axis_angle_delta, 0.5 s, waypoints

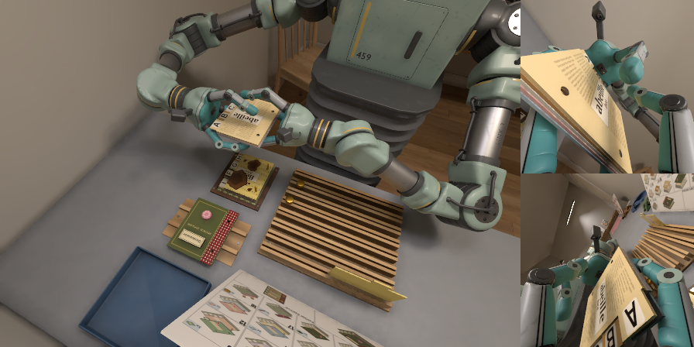R 433 -188 221, -7 100 -5, -4 -5 -100, 65, tips 0 -41 147, 35 21 146, -35 20 147. L 394 -219 216, 6 -100 -2, 0 -2 100, 65, tips 0 41 147, 35 -20 147, -35 -20 147. Base. Camera 770 4 588, -53 -26 -81, -47 88 2

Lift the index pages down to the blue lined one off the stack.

right position: 0.0 0.1 -0.1; gripper: 6.4; index: 0.0 0.0 0.0; middle: 0.0 -0.1 0.0
left position: 0.0 -0.3 0.8; rotation: -0.13 -0.03 0.99 0.2; gripper: 6.5; thumb: 0.0 0.0 0.0; index: 0.0 0.0 0.0; middle: 0.0 0.0 0.0
base: 0.0 0.0 0.0
